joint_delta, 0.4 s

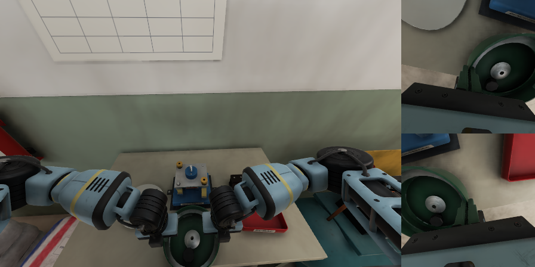R joints 88 26 -106 126 -113 80 -77, 277 -74 73, 1 -1 -100, 2 -100 1, 4. L joints 90 33 -110 130 -113 77 -77, 273 113 73, -1 0 -100, 3 -100 0, 4. Torso joints 504. Base. Camera 118 -4 624, 80 -4 -60, -4 -100 0

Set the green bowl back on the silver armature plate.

R556507558528590538497496 L561512555532592537489496 B500500500
